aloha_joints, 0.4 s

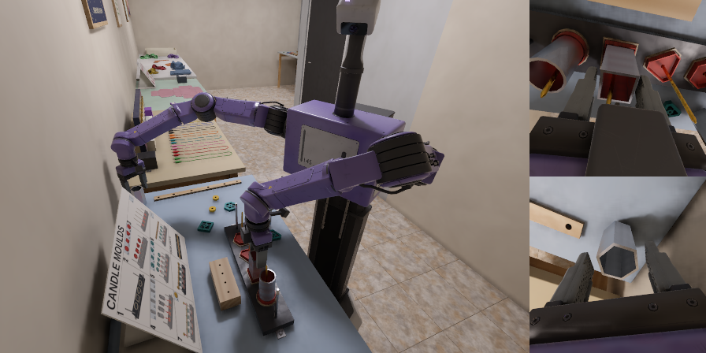R joints 110 63 32 50 103 79 -146, 490 -652 82, 0 0 -100, 99 16 0, 66. L joints 117 5 53 100 -47 -65 68, 423 -19 108, 0 1 -100, -46 -89 0, 51. Torso joints 767. Base. Camera 826 343 718, -65 -55 -52, -66 75 3
[2.040, 0.092, 0.926, 1.748, -0.813, -1.133, 1.187, 0.55, 1.918, 1.100, 0.551, 0.880, 1.793, 1.371, -2.555, 0.70, 0.767, 0.000, 0.000, 0.000]

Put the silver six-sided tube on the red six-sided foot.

[2.040, 0.092, 0.927, 1.748, -0.812, -1.133, 1.187, 0.55, 1.910, 1.099, 0.554, 0.875, 1.798, 1.368, -2.557, 0.41, 0.767, 0.000, 0.000, 0.000]
